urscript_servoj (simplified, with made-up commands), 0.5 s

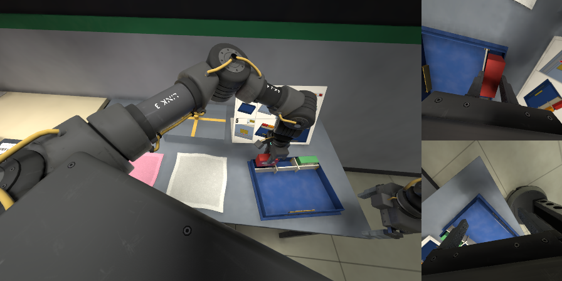R joints 105 58 -118 127 -73 -3 66, 401 -375 165, 0 0 -100, -100 0 0, 110. L joints 93 -13 -116 70 -66 11 -66, 514 -61 111, 0 0 -100, 88 48 0, 34. Torso joints 793. Base. Head 25 54. Camera 117 30 679, 53 25 -81, 42 -91 0
right: servoj([1.8321, 1.0194, -2.0675, 2.2103, -1.2677, -0.0499, 1.1479])
right: rq_move(0)
left: servoj([1.6189, -0.2352, -2.0198, 1.2217, -1.1499, 0.1967, -1.1544])
left: rq_move(177)
set_torso([0.793])
set_base([0.000, 0.000, 0.0000])
set_head([0.4355, 0.9461])

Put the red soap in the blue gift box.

right: servoj([1.8324, 1.0202, -2.0675, 2.2118, -1.2679, -0.0505, 1.1486])
left: servoj([1.5603, -0.2531, -2.0621, 1.1647, -1.1212, 0.1787, -1.1824])
left: rq_move(184)
set_base([0.000, 0.000, 0.0005])
